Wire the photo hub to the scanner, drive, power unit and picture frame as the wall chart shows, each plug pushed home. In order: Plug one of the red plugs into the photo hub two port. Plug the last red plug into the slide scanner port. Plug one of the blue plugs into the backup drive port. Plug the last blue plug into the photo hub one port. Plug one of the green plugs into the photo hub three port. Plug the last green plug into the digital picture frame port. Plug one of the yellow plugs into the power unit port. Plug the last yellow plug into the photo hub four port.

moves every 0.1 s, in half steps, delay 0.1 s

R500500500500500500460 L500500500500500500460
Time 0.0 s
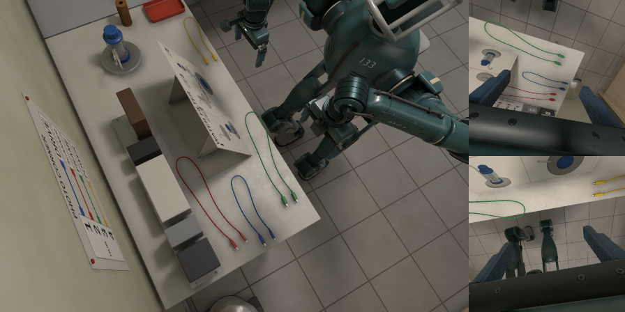C570 R523718419500600500447500585110e520674493 L565693334499600500554501416110e637653317

R498492498500506498460 L500500500500500500460
R497482494502516496460 L500500500500500500460
R495466491503530490460 L500500500500500500460
R491448487502542486460 L500500500500500500460
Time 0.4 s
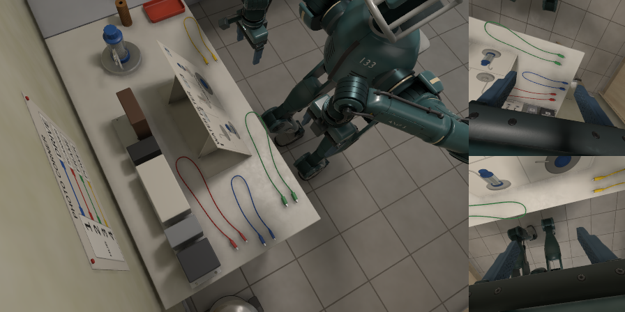C570 R523715418503600501454500589087e520673492 L565693334499600500554501416088e637653317

R489448487505542487460 L500500500500500500460
R493462491505532489460 L500500500500500500460
R495480494503518494462 L500500500500500500460
R498492498
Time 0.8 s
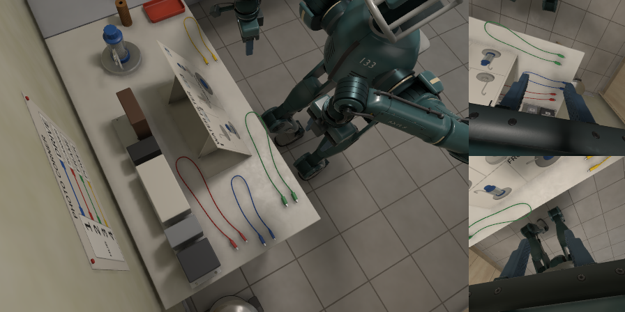C570 R521706415512599502480500598051e521670488 L565693334499600500554501416052e637653317

R500500500500502500500
hold
hold
R500500500 B504501500
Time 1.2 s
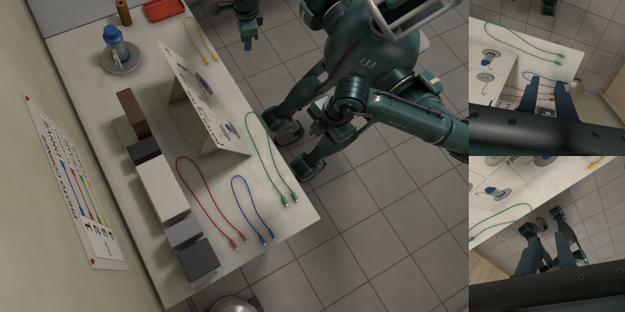C570 R521705415513599502482500598026e521669487 L565693334499600500554501416025e637653317

B514502500
B528503500
B540505500
B550507500
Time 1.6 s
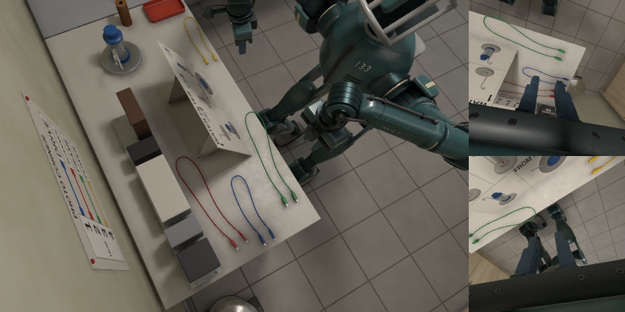C570 R514705410512599502482500598026e516669483 L558693329499600500554501416025e632653313

B556508500
B559508500
B559508500
B555507501
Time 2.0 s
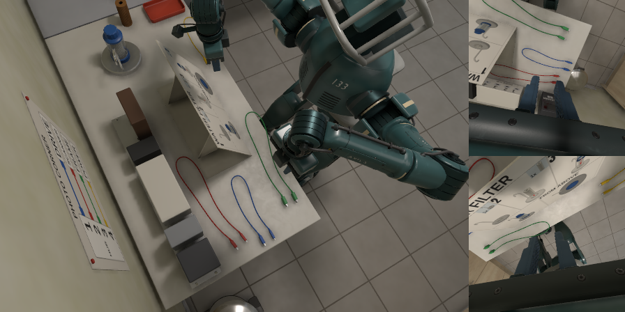C570 R495705394512599502482500598026e498669468 L539693313499600500554501416025e614653298

B547506501
B536505500
B524503500
B511502500
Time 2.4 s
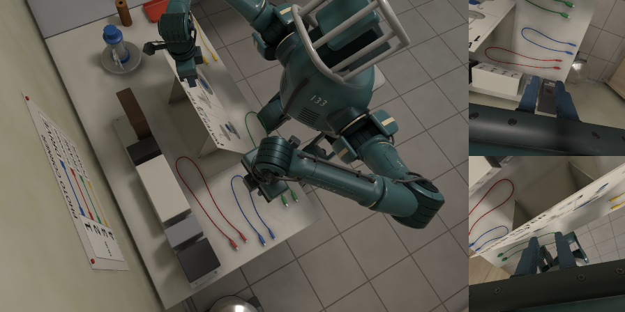C570 R480706381513599502482500598026e481669454 L524693300499600500554501416025e597653284

hold
hold
hold
hold
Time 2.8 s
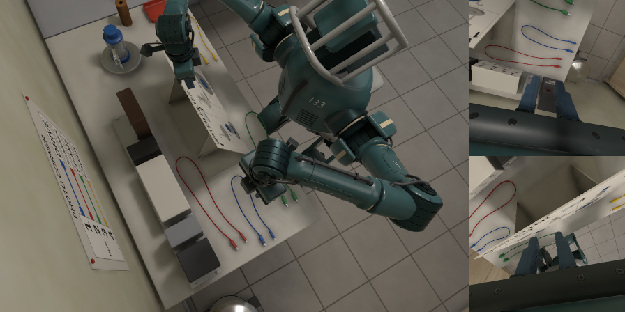C570 R479705380512599502482500598026e479669452 L523693299499600500554501416025e595653282

hold
hold
R502500500502508498500
R502500500503518494500
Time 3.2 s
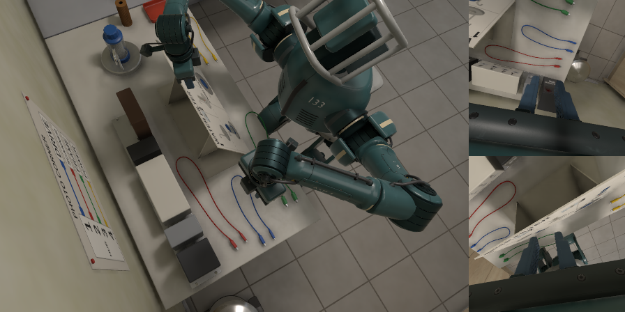C570 R479705380513599502483500598026e479669452 L523693299499600500554501416025e595653282

R502500500507532489500
R500500500511546487500
R496500500514554484500
R492502501516560482500e501494492
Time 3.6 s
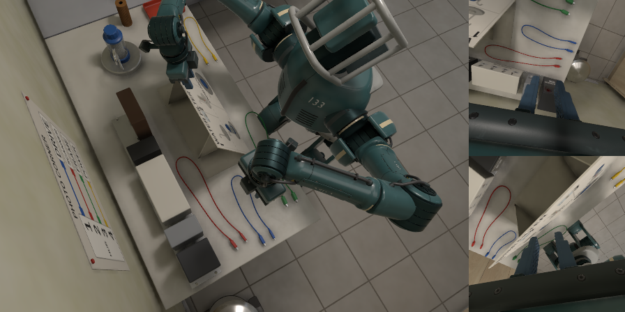C570 R479705380522598504511494599026e479669451 L523693299499600500554501416025e595653282

R490504499520562482500e501494490
R486504498522562481500e498496486
R480506498526560481500e498498484
R476506501528558483500
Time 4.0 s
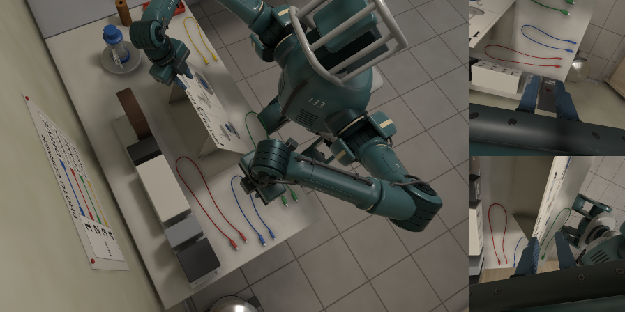C570 R476706380537593505552475581026e479668449 L523693299499600500554501416025e595653282

R476506501527554485500
R476508499525546487500
R482508500519532490500
R488506499511520493500
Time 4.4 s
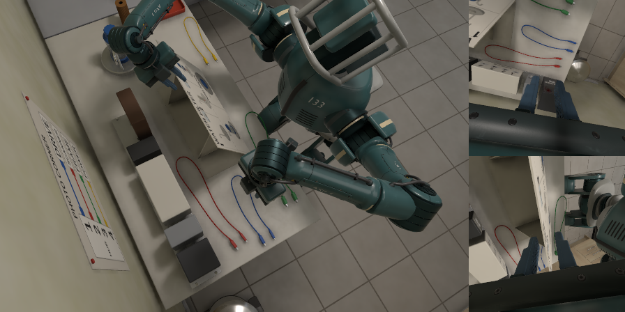C570 R471708380550587506574454550026e478669444 L523693299499600500554501416025e595653282

R494502501506510497500
hold
hold
hold
hold
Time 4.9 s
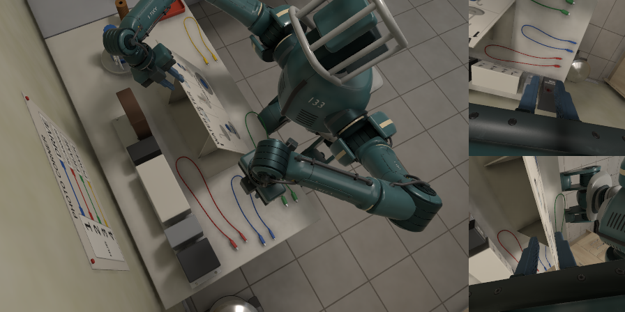C570 R470708380552585506576451543026e477669443 L523693299499600500554501416025e595653282

R508512501
R516528502
R525542503e500506518
R530550503
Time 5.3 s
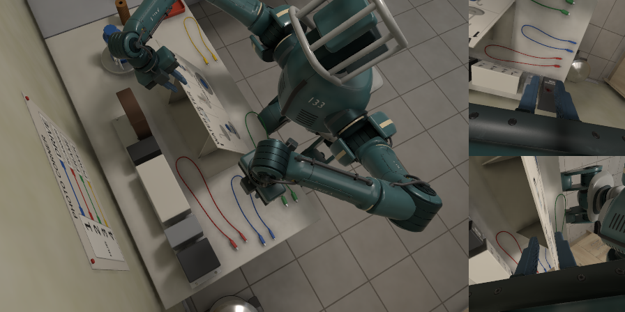C570 R473712380552585506576451543026e477670444 L523693299499600500554501416025e595653282

R528546503
R519534504
R510520503
R506510501
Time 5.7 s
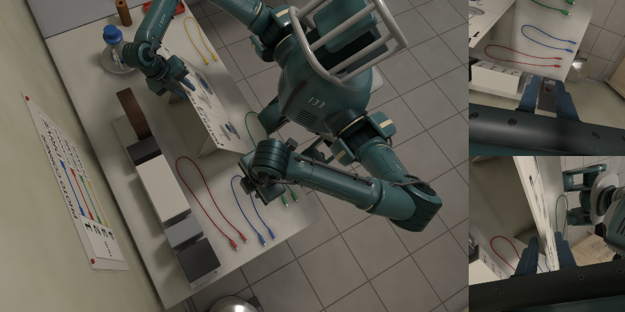C570 R478721381552585506576451543026e476672448 L523693299499600500554501416025e595653282

R504504500
hold
hold
R500500500500500500474
hold
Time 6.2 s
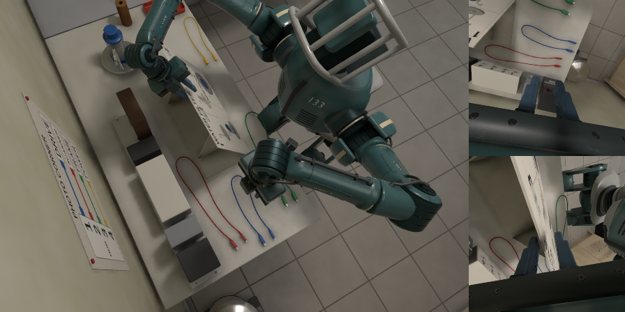C570 R479722381552585506576451543026e476673449 L523693299499600500554501416025e595653282

hold
hold
hold
hold
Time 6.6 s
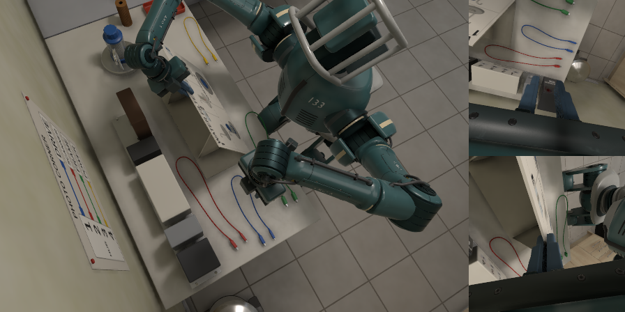C570 R479722381552585506576451543003e476673449 L523693299499600500554501416025e595653282

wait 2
R504500502500502500500
R509500505500508500500
R515500512500516500500
R522500518498522500500
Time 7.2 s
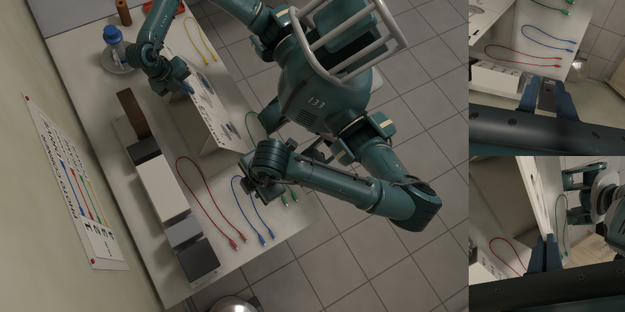C570 R480722381552585505577451541002e477673450 L523693299499600500554501416025e595653282

R526500517498524500500
R524500515498522500500
R517500512498518500500e514500533
R511500509498512500500
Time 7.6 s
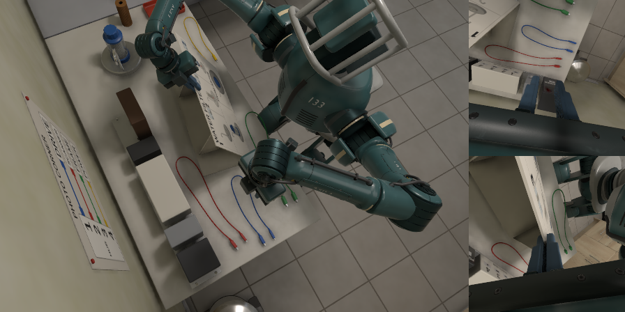C570 R485722385552585496583451528002e479674459 L523693299499600500554501416025e595653282

hold
hold
hold
R500500500498500500519
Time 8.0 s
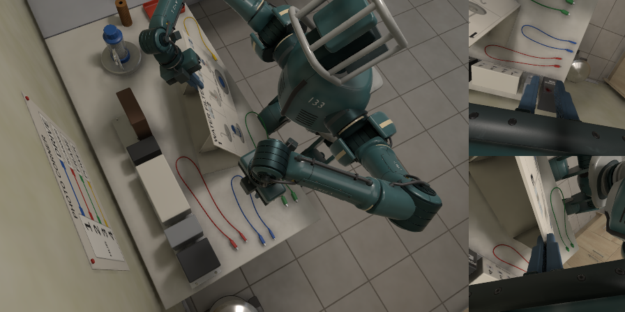C570 R486722386552585494584451524002e480674462 L523693299499600500554501416025e595653282

hold
hold
hold
hold
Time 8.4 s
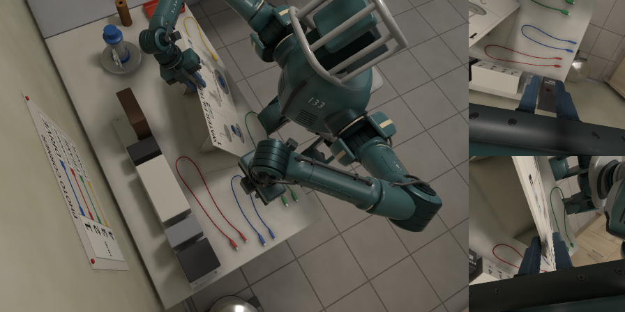C570 R486722386552585493584451524021e480674462 L523693299499600500554501416025e595653282

hold
R498496500
R496492500
R490484501
R484474502 L500502500
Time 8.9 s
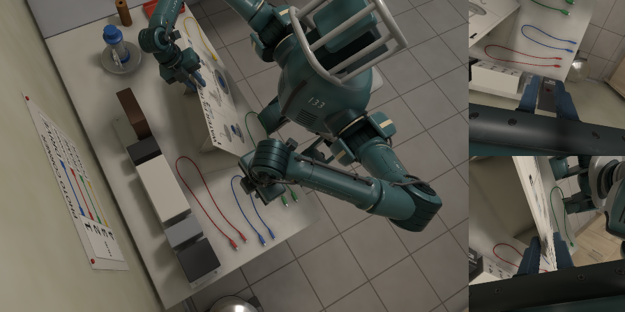C570 R486721387552585493584451524021e480674462 L523693299499600500554501416025e595653282

R478466500 L500504500500502500500
R470464499 L500506498500504500500
R459466490500498500506 L501526492500514500497
R451474473496494500500 L500556486500532500500
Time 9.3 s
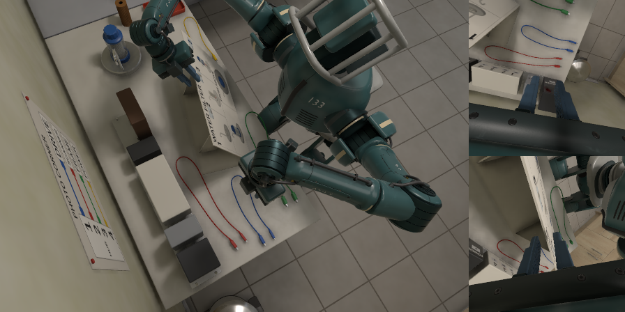C570 R481714387552585493584451524021e480672460 L523694299499600500552501415025e595653282

R462480452490486501500e488486445 L499586476502548500500e504540463
R485480433482476502500e489486439 L496606468502562502500e504550459
R501478419476470505500e491490435 L496614464500568502500e499558458
R506480409472468505500e490496427 L494616460500570502500e496562462
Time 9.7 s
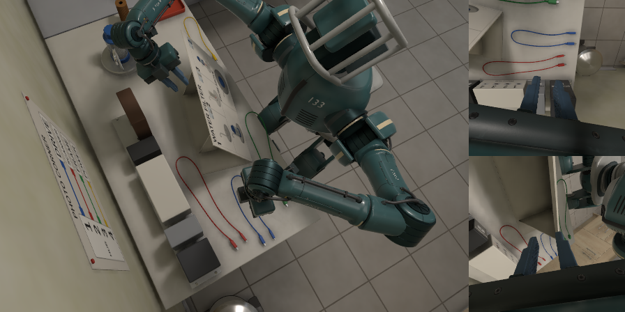C570 R473709377552585492581454537027e478670449 L523711294499600501521501402022e596661274

R505478401470466505500e493498418 L489616459500572502500e492560467
R504476393470464505500e498500408 L485614457500572502500e487558471
R506476389471462507500 L483612458500570502500e483558476
R505478385469462508500 L481612456500568502500e482558480
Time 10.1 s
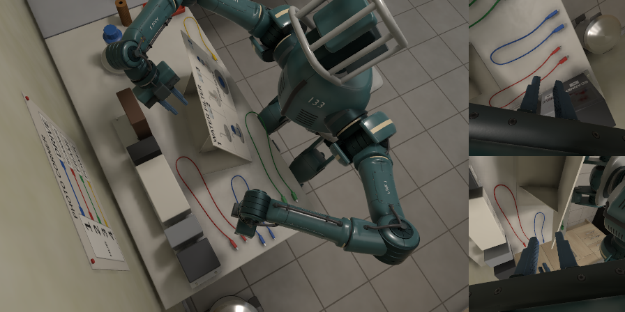C570 R474704355551585487569468565027e477669430 L520737285498600502467501406022e594675267

R504480393471466507500 L481606458500562502500e478552486
R502482409475472507500 L484592464500552502500e479544490
R501486437483480506500 L487568475498536502500e483532494
R500494468490490503500 L493542489498518502500e490518497
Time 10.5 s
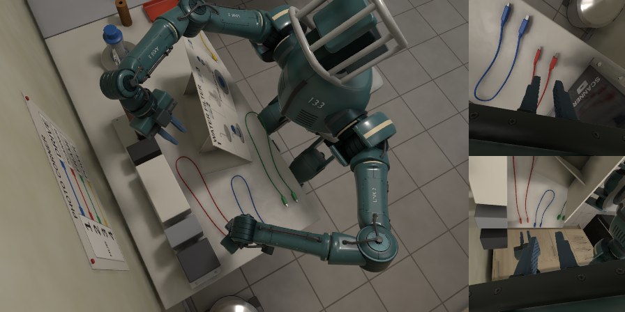C570 R475699332551584483550487586027e480671407 L516760276499600503428501431022e589686263

L496520496
L498506500
R500498500
hold
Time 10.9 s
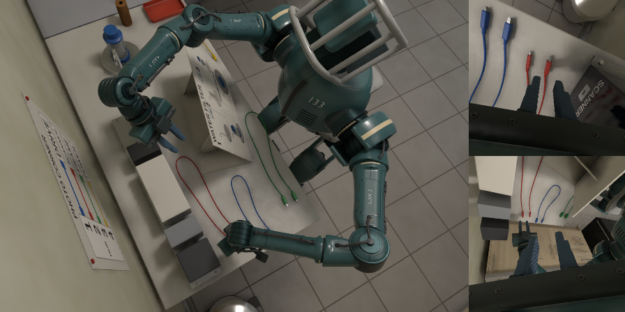C570 R475699328551584482546491589027e482672402 L515766274498600502423500437022e587689263

hold
L507510491498500502500
L512522483496502504500
L516538478497502506500
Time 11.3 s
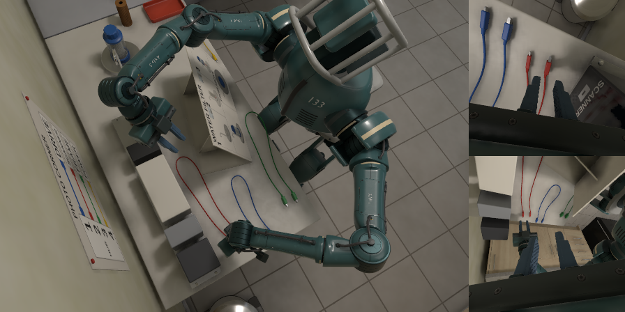C570 R475698328551584482546491588027e482672402 L516767274497600501423499437022e588689263

L514550482497502506500
L509548489e509532493
L504536496e502528496
L500522498e498514498
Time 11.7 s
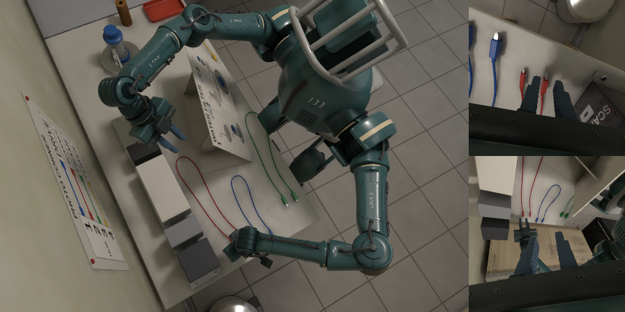C570 R475698328551584482546491588027e482672402 L519776270494600499422495438022e592695261

L500510500e500508498
hold
L500502500
hold
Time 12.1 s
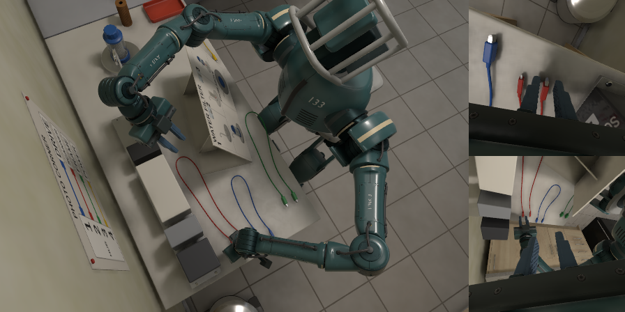C570 R475698328551584482546491588027e482672402 L519779270494600499422495438022e591697261

L500500500
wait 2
L500502500
L500506500
L500508500
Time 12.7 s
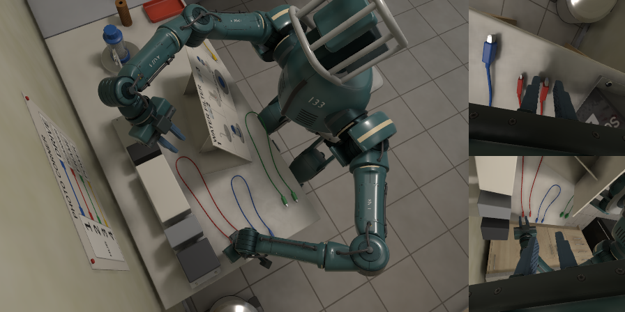C570 R475698328551584482546491588027e482672402 L519780270493600499422494438022e591697261

L500508500
L500508500
L500508500
L500508500
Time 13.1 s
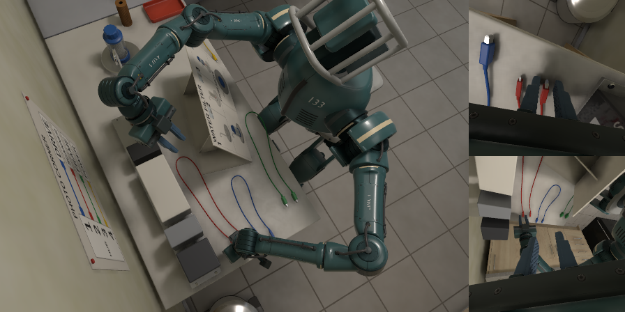C570 R475698328551584482546491588027e482672402 L519781270494600499422494438022e591698261

L500508500
L500508500
L500500500
hold
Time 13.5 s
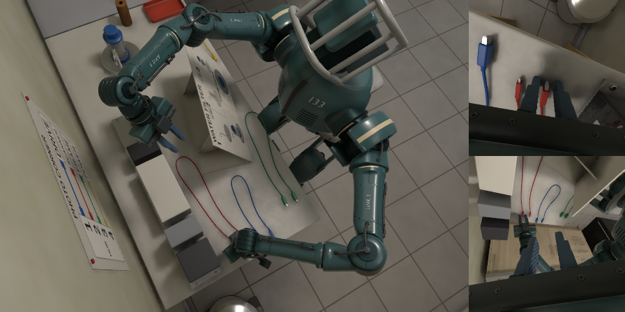C570 R476698328551584482546492588027e482672402 L519782270494600499422494438022e591699261

hold
hold
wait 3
L500500500500500500478
hold
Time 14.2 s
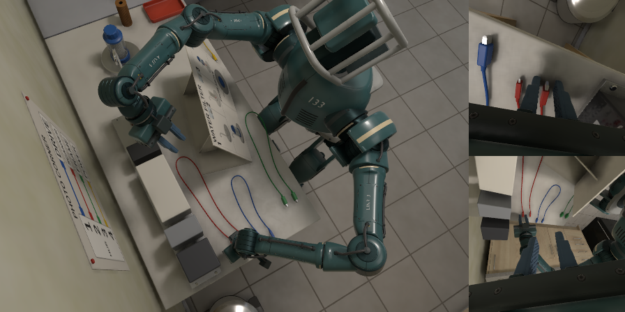C570 R475698328551584482546491588027e482672402 L519782270494600499422495438021e591699261

hold
hold
hold
hold
R500500498 L500490502
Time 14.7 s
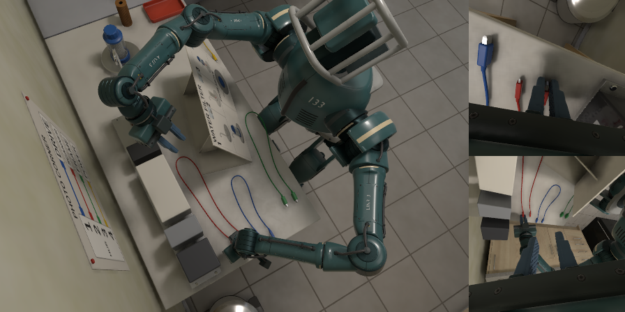C570 R475698328551584482546491588027e482672402 L519782270494600499422495438009e591699261

R503502492498496500500 L500480504500504504500
R512512464487480506500 L498468518508518513500
R521520437475464511500 L494460533515534523500
R528528424470454515500 L487460542516546532500
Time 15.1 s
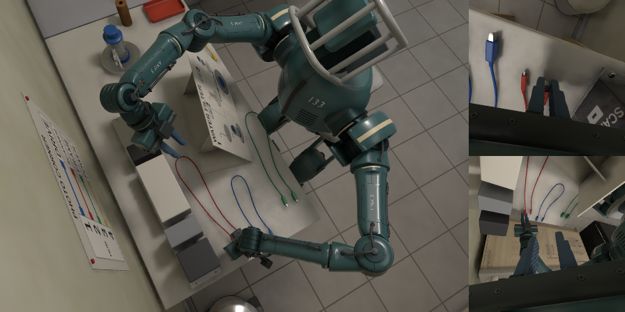C570 R477700323551584481537499593027e483673399 L518777273487599504417491445009e594698260

R528532428466446518500 L481460546517550540500
R529532438464444518500 L475456549515552545500
R529532451462444518500 L471450547511550549500
R526532463462444518500 L467444544508548551500e534512500
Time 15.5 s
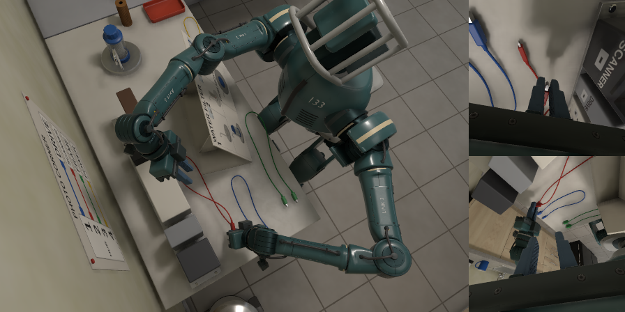C570 R484707308548585479495526596027e490679385 L514767283462590524408467477009e606701259

R527536473464442520500 L462436542504546554500
R528538483466442520500 L458426541500542554500
R529540493466444520500 L456420537498540557500
R529546505468450518500e466508540 L455416533496534555500
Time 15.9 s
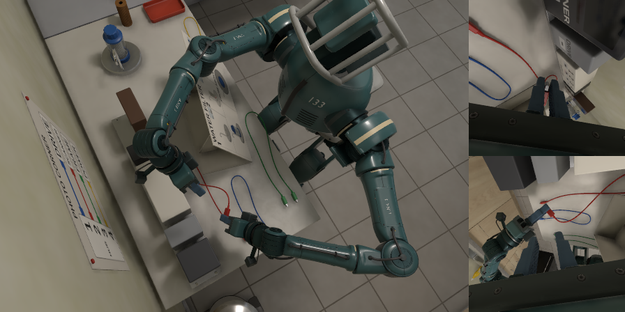C570 R490715303545586476451546574027e488681386 L505752292441569542426433506009e611704259

R530550513474456517500 L459422527495526549500
R525544507483472510500 L472448517497516530500
R518532500492488503500 L487478508500506514500e494500499
R510518497 L496494502500502504500e498496500
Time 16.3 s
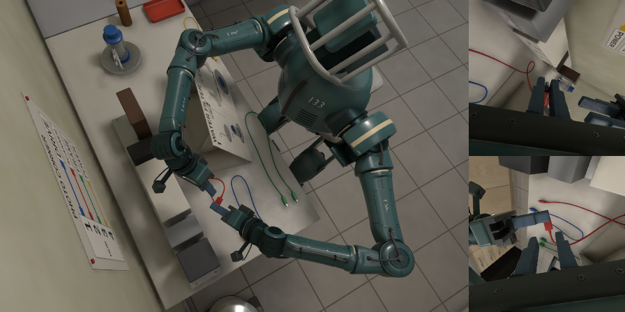C570 R496725304544586474429551549027e482684393 L498738297431551551450415518009e610707259

Le500498502
hold
hold
R500502500
R508512499
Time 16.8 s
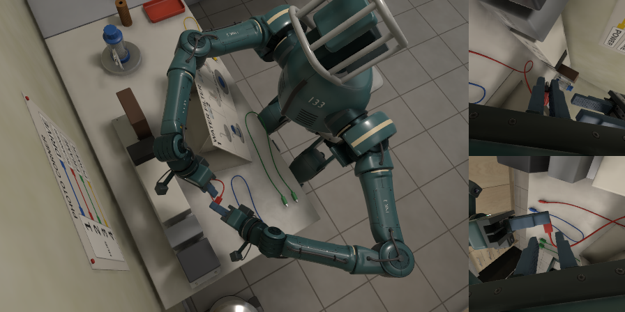C570 R497726304544586474429551548027e481685393 L498738297430551551451415518009e610707259

R514526496500498502500
R519540494
R525548491500498500500
R523542491
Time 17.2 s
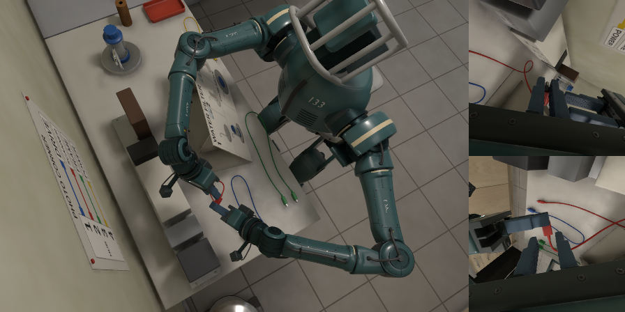C570 R500732303543586474428550548027e481687392 L498738297430551551451415518009e610707259

R515532492
R507518493
R504508498
R502504500
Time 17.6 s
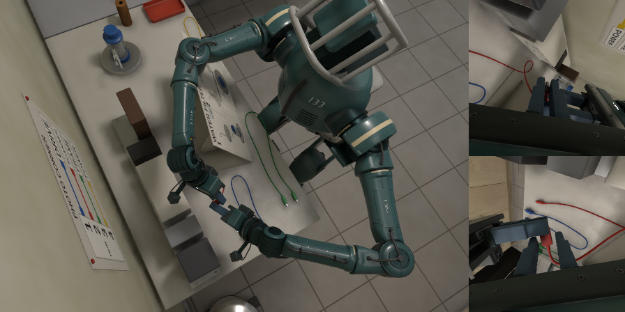C570 R503739301544586475428551547027e481690391 L498738297431551551451415518009e610707259

hold
hold
R500498500500500500473
hold
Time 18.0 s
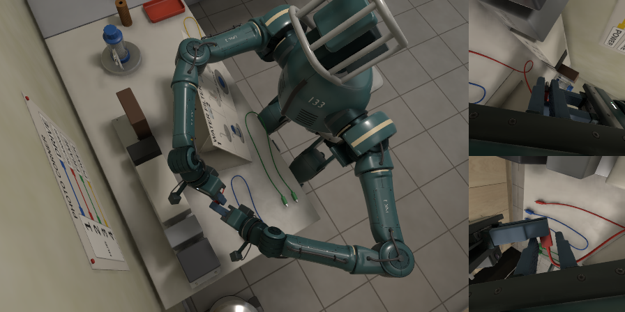C570 R504739301544586474428551547027e481691391 L498738297431551551451415518009e610707259

hold
hold
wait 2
L500500500500500500510
L500500500500500500509
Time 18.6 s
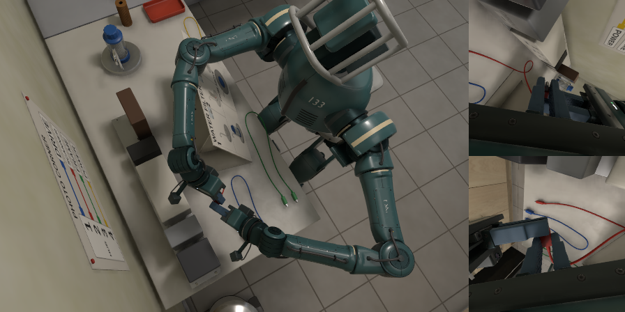C570 R504739301544586474428551548016e481691391 L498738297430551551451415518009e610707259

hold
hold
L506496495
L515488488
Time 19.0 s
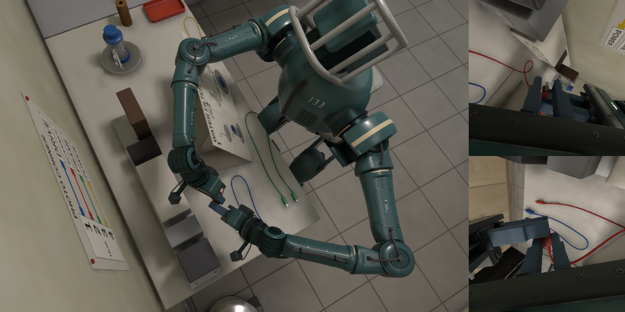C570 R504739301544586474428551547016e481691391 L498738297430551551451415518018e610707259

R498504498500502502500 L534476476
R496510498502504504500 L552464460
R482534504511514513500 L554464460
R457570515525530527500 L535476472
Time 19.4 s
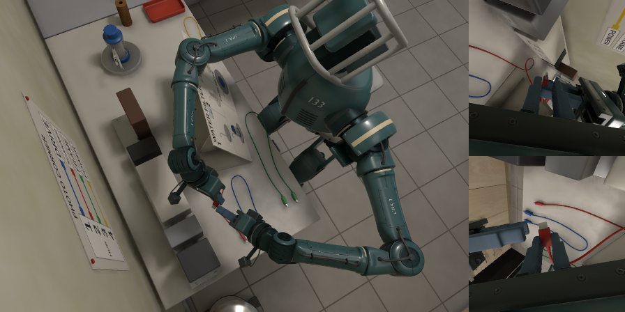C570 R503740301542587475428549549016e481691391 L505733291430551551451415518018e618706260

R439590535532540537500e513476492 L515492486
R432588556531544541500 L502502496
R435578568524540538500 L496508500
R441566569518534532500 L492508503
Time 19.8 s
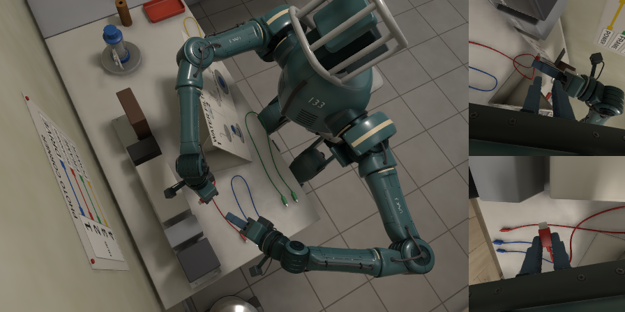C570 R492758308514598486437519575016e483686390 L510730287430551551451415518018e623706261

R454552557511524525500 L494506503
R470538538506514515500 L496504502
R482526518503508508500
R489516507
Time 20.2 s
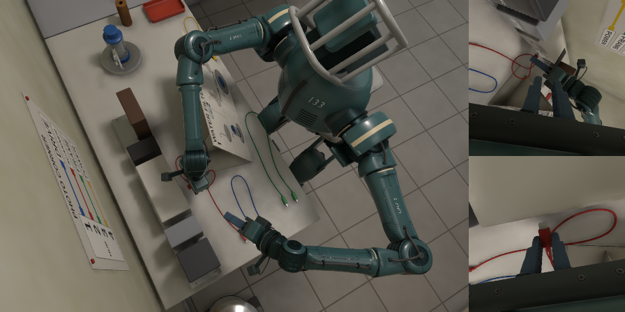C570 R481769321493600495450501587016e482684392 L509732288430551551451415518018e622707260

R496508500
R498502500
hold
hold
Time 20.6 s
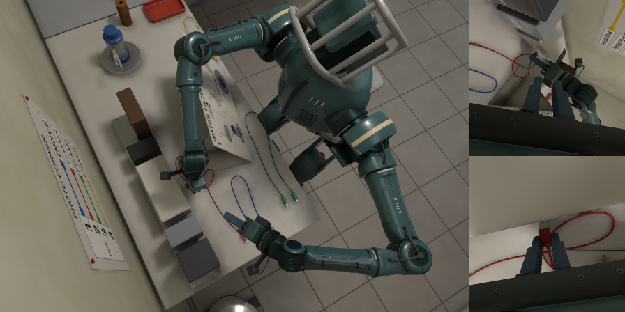C570 R480772322492600495451500587016e482685392 L508732288430551551451415518018e622707260

hold
R498502498
R496504496
R496506496500498500500
R496504496
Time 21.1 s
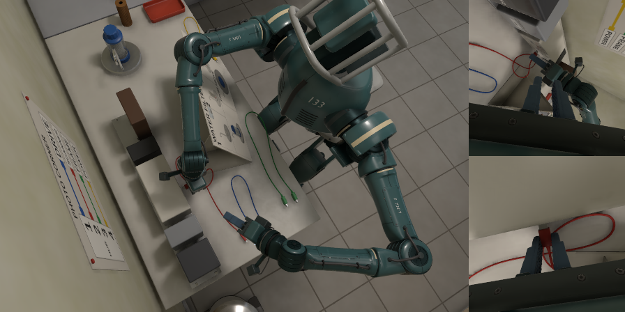C570 R479772321492600495451500587016e482685392 L508732288430551551451415518018e622707260

R494502497
R491502495
R491500495
R489500495
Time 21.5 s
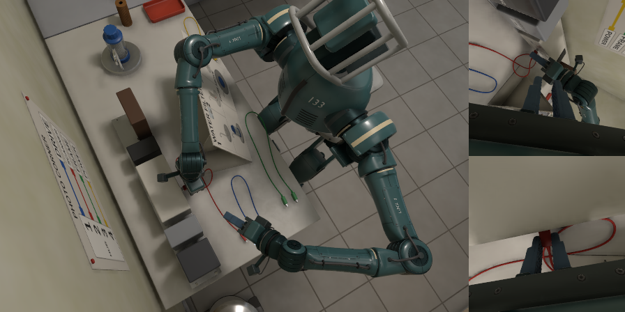C570 R478773320492600495451500587016e482686392 L508732288430551551451415518018e622707260

R487500493
R485500492
R483500490
R481500490
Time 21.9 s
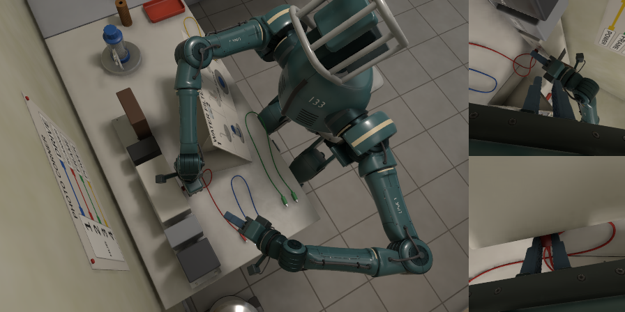C570 R477773320493600496450500587016e482688391 L509731288430551551451415518018e622707260

hold
R492500497e504492498
R496500498
R500500502
